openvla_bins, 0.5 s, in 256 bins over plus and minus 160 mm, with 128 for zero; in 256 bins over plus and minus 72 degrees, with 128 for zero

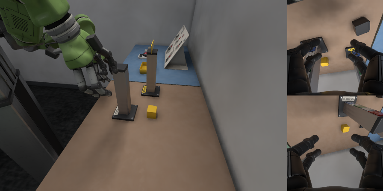R -110 -41 395, 31 57 76, 9 -81 58, 70, tips 18 -43 146, 18 43 146, -18 43 146, -18 -42 146. L -179 -107 725, 32 79 52, 38 -61 69, 64, tips 18 40 147, 18 -40 147, -18 -40 146, -18 40 147. Base. Camera 492, -1 -80 -60

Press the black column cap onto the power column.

done
